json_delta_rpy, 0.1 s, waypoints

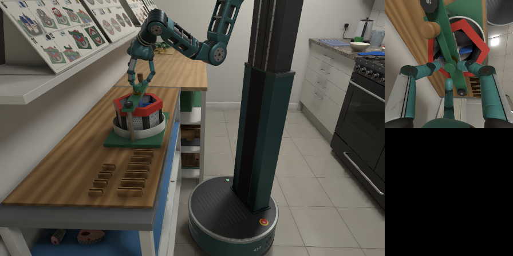R 487 -37 230, 22 -8 -97, -28 95 -14, 40, tips 0 -28 152, 24 14 152, -25 14 152. Base. Camera 670 926 527, -35 -81 -47, -92 40 0

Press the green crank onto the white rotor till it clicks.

{"arm": {"position": {"x": 0.2, "y": 0.1, "z": 17.5}, "rotation": {"roll": 0.0, "pitch": 0.1, "yaw": 0.0}, "grip": 0.28, "thumb": {"thumb_x": 0.0, "thumb_y": 0.2, "thumb_z": 0.0}, "index": {"index_x": 1.0, "index_y": 0.2, "index_z": -0.4}, "middle": {"middle_x": -0.5, "middle_y": 0.7, "middle_z": 0.0}}, "base": {"forward": 0.0, "left": 0.0, "turn_left": 0.1}}
